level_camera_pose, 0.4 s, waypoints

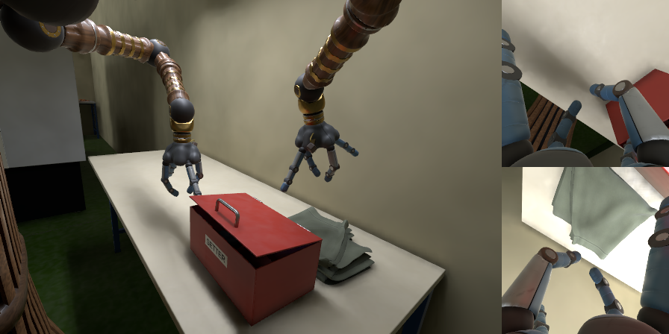R 249 240 781, 31 94 15, -42 0 91, 30, tips 0 -25 179, 145 0 158, 0 25 179, -145 0 158. L -224 352 846, -1 100 1, 81 0 58, 30, tips 0 25 179, 146 0 158, 0 -24 179, -147 0 156. Base. Camera 496, 2 28 96, 100 -6 0
R562560445531594515458500591030t500500500i500500500m500500500r500500500 L444588462499600501581500558030t500500500i500500500m500500500r500500500 B500500500

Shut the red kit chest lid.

R562560445531594515458500591029i501500500 L443588463500600500581500558030i500500499r492501490
